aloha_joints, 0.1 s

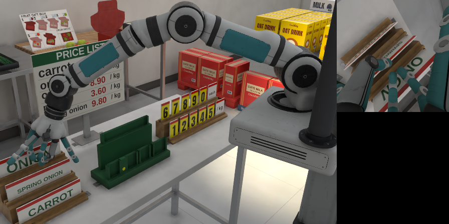R joints -33 63 62 20 36 30, 681 471 184, 18 36 -92, 97 -21 11, 18, tips 0 -17 147, 113 -37 129, 10 14 147, -10 14 147, -111 -36 130. Torso joints 867. Base. Camera -180 1033 809, 50 -75 -43, -82 -57 2
[-0.582, 1.091, 1.079, 0.348, 0.637, 0.526, 0.11, 0.000, -0.017, 0.147, 0.113, -0.037, 0.129, 0.010, 0.014, 0.147, -0.010, 0.014, 0.147, -0.111, -0.036, 0.130, 0.867, 0.000, 0.000, 0.000]

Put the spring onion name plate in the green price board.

[-0.580, 1.119, 1.054, 0.351, 0.634, 0.521, 0.11, 0.000, -0.017, 0.147, 0.113, -0.037, 0.129, 0.010, 0.014, 0.147, -0.010, 0.014, 0.147, -0.113, -0.037, 0.129, 0.867, 0.000, 0.000, 0.000]
